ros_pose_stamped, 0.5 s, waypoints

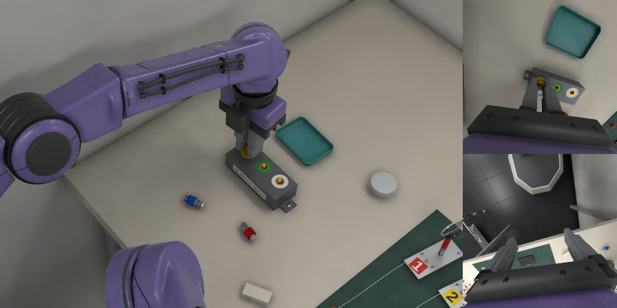R 357 -34 198, 0 0 -100, 0 100 0, 94. L 692 278 53, 1 0 -100, 28 -96 0, 15. Camera 220 -324 1021, 36 49 -79, 84 -55 4
right_pose: {position: {x: 0.3566, y: -0.0340, z: 0.1980}, orientation: {x: 0.000, y: -1.000, z: 0.000, w: 0.000}}
right_gripper: {position: 0.0940}
left_pose: {position: {x: 0.6922, y: 0.2779, z: 0.0527}, orientation: {x: 0.990, y: 0.140, z: 0.003, w: 0.001}}
left_gripper: {position: 0.0148}

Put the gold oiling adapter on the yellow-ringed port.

right_pose: {position: {x: 0.3572, y: -0.0339, z: 0.1977}, orientation: {x: 0.000, y: -1.000, z: 0.000, w: 0.000}}
left_pose: {position: {x: 0.6922, y: 0.2784, z: 0.0524}, orientation: {x: 0.999, y: -0.046, z: 0.002, w: 0.002}}
left_gripper: {position: 0.0100}
